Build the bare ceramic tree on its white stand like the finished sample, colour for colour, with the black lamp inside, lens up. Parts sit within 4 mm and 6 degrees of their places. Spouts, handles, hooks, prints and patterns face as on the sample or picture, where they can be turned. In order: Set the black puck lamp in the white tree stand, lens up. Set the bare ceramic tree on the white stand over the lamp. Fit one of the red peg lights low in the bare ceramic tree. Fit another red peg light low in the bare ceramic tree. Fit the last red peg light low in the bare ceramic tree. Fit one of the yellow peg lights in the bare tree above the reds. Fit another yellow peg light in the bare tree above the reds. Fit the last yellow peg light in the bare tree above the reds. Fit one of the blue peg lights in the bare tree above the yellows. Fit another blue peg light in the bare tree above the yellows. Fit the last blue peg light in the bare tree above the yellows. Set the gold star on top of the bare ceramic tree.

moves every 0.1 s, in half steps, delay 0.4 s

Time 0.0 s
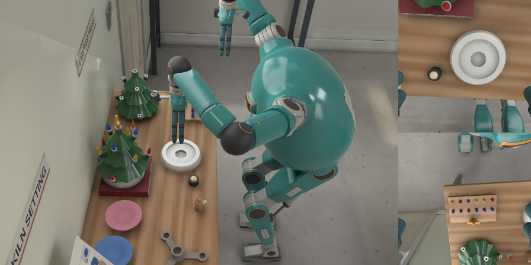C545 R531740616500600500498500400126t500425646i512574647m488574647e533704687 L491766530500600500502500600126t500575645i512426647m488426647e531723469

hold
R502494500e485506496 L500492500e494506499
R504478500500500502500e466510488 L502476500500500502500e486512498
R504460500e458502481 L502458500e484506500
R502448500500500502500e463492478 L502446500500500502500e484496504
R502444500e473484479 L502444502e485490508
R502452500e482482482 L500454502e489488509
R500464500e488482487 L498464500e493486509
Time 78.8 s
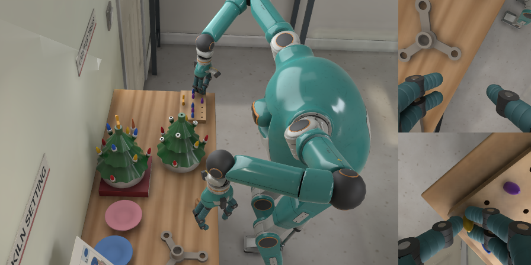C545 R513809629500600500440500420002t500490645i512509647m488510646e560725681 L518770436500600500592500540048t500533646i512468647m488468647e590708414

R453460429501492494500
R448458419501492494500
R446456418501494494500
R446456418503494494500
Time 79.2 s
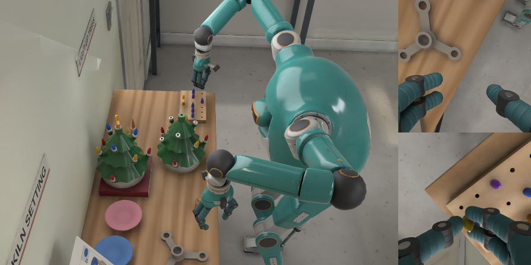C545 R511800626502600500442501419002t500490645i512509647m488510646e558723680 L518769436500600500592500540048t500533646i512468647m488468647e590708414

R446458418502492496500e421492425
R446458418502492496500e430484421
R444456418501492494500
R446458418501492494500
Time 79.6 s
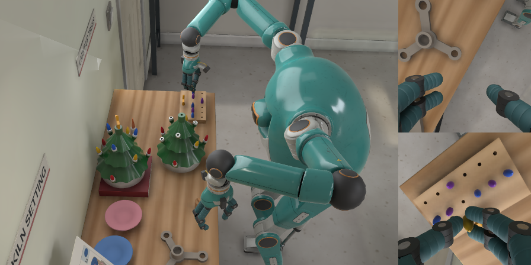C545 R501791610507600501446505416002t500490645i512509647m488510646e540724669 L518770436500600499592500540048t500533646i512468647m488468647e590708414

R446458418502492496500
R448458415502492496500
R453462411501492494500
R459472404501494494500e467490385
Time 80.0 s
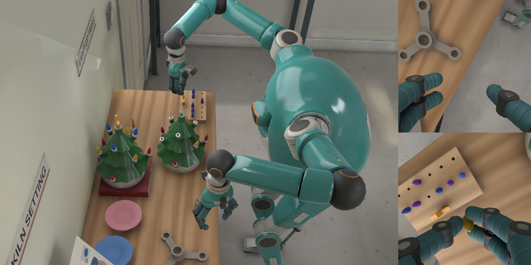C545 R489781592511599503452508413002t500490645i512509647m488510646e524721652 L518769436500600499592500540048t500533646i512468647m488468647e590708414

R466480401500494496500e474492384
R474486398500492496500e484498381
R482494397502492496500e494506378
R488502397502492496500e503508373
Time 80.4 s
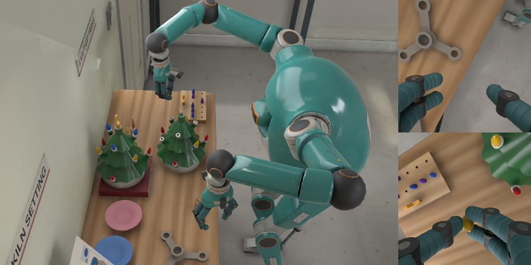C545 R478772574516599505458511410002t500490645i512509647m488510646e513720631 L518770436500600499592500540048t500533646i512468647m488468647e590708414

R490506400500494496500
R492504412500494496500
R494506430500496496500
R498512452500496498500
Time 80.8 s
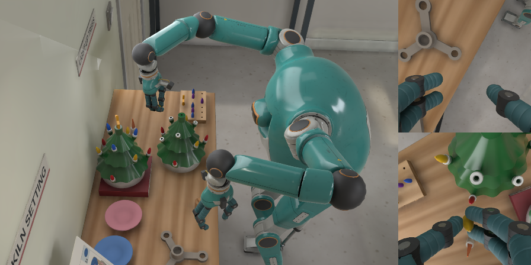C545 R472769552520598506463514408002t500490645i512509647m488510646e509719604 L518769436500600499592501540048t500533646i512468647m488468647e590708414

R501518478
R502520496500498500500
R500512504
hold
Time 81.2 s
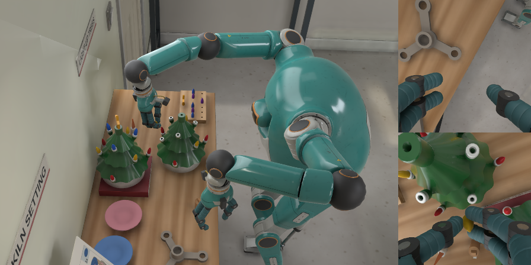C545 R471771533524597507468515406002t500490645i512509647m488510646e514723577 L518770436500600499592500540048t500533646i512468647m488468647e590708414

R500500500
hold
R500504502
R505514507498502498500
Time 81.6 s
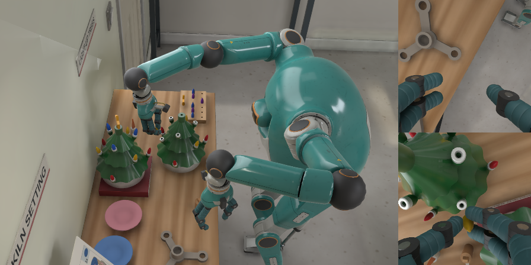C545 R472774531525597508470515406002t500490645i512509647m488510646e515726572 L518770436500600500592500540048t500533646i512468647m488468647e590708414

R512524513
R514532513498502498500
R511534509
R509528505
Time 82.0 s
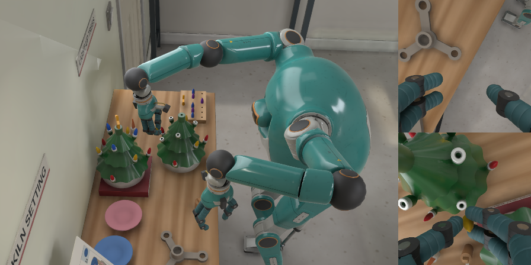C545 R472774531525597508470515406002t500490645i512509647m488510646e515726573 L518770436500600500592500540048t500533646i512468647m488468647e590708414

R506522501
R504516502
R504514502
hold
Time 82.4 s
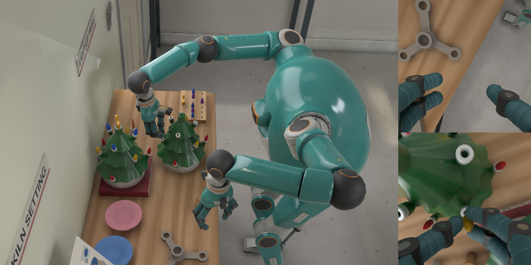C545 R474780533526596506469514406002t500490645i512509647m488510646e511728583 L518770436500600500592500540048t500533646i512468647m488468647e590708414

hold
hold
Rt500501500
Rt500501500i500499500m500499500
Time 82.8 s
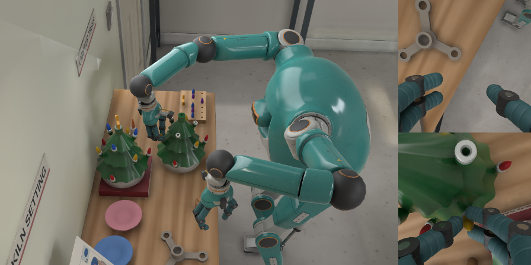C545 R475784533525597506469514406002t500491645i512509647m488510646e510730585 L518770436500600500592500540048t500533646i512468647m488468647e590708414

Rt500499500i500501500m500501500
Rt500497500i500503500m500503500
Rt500496500i500504500m500505500
Rt500493500i500508500m500507500
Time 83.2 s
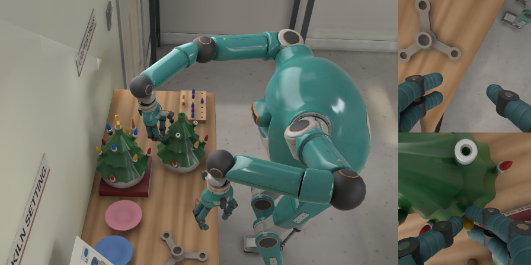C545 R475785533526596506469514406002t500490645i512509647m488510646e510730586 L518770436500600500592500540048t500533646i512468647m488468647e590708414

hold
Ri500504500m500503500
hold
hold
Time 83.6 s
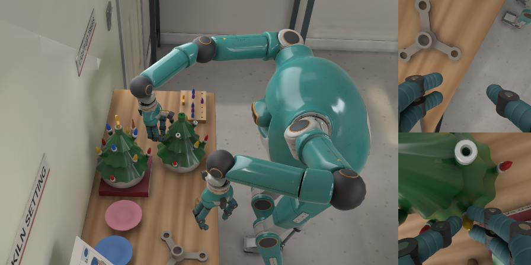C545 R475785533526596506469514406007t500488646i512511647m488512646e510730586 L518770436500600500592500540048t500533646i512468647m488468647e590708414

R500498500
R498492500
R494480499
R490464497e510478483
R488456499498498502500e508470485
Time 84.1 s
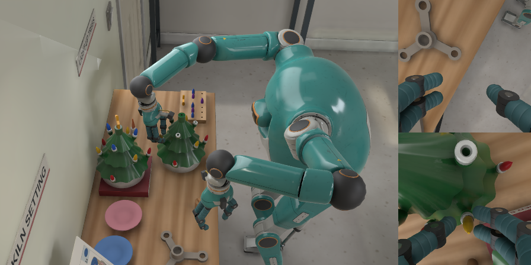C545 R475785533526596506469514406017t500482646i512517647m488517646e510730586 L518770436500600500592500540048t500533646i512468647m488468647e590708414

R489462509498496504500
R493480527498494504500t500502499i500498499
R494502551496494504500t500503499i500497499m500499500
R499518575496494504500t500501500i500499500m500499500
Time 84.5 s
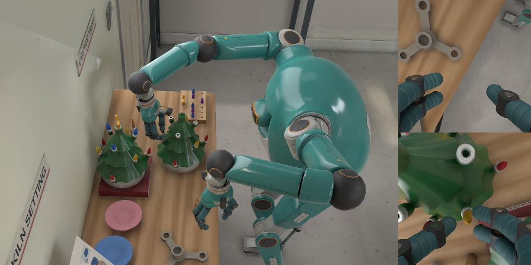C545 R474780533526596506469514406017t500482646i512517647m488517646e511728583 L518770436500600500592500540048t500533646i512468647m488468647e590708414

R503526592496492504500t500502500i500498500
R508530600497490506500m500499500e496504625
R517530599495490507500t500501500i500499500m500499500e506502624
R529532597497488506500t500499500m500498500e516506621
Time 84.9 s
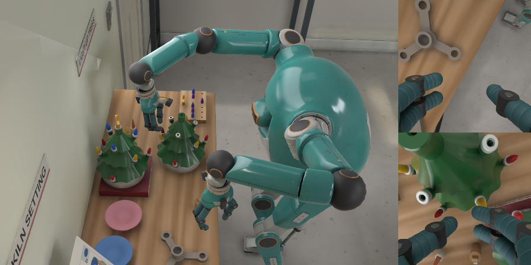C545 R472776541522598505472511405015t500484645i512515646m488517646e509724591 L518770436500600500592500540048t500533646i512468647m488468647e590708414

R539530594497488506500t500499500e526506616
R549532591497490506500e533508611
R554530586497490506500e542506606
R560532584497490506500e548506597
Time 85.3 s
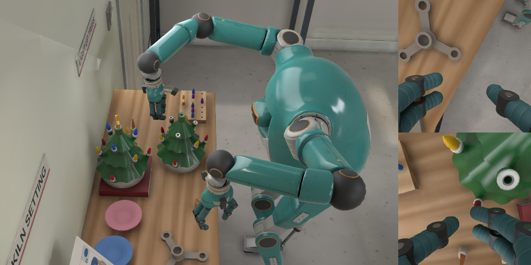C545 R475783562516599503479507403012t500485645i512514647m488516646e508725617 L518770436500600500592500540048t500533646i512468647m488468647e590708414

R560530584497490506500e555504594
R560532584497490506500e563504591
R558530582497490506500
R551528577499490506500
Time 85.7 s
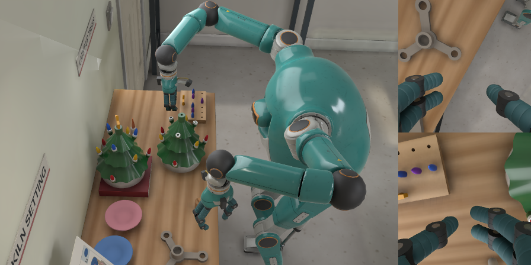C545 R485789581509600502486503401013t500484645i512514647m488514646e516727641 L518769436500600500592500540048t500533646i512468647m488468647e590708414

R544526563498492504500
R529524543498494504500
R515526522500494502500
R505524507
